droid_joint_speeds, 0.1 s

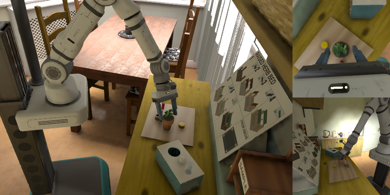R joints 13 29 120 -58 28 -70, 532 -200 88, 15 -44 -89, -95 -32 0, 68. Torso joints 535. Camera 226 -959 761, 20 79 -58, 98 -21 6

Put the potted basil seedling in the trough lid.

[0.02, 0.11, -0.03, -0.15, -0.05, 0.15, 0.38, 0.000]
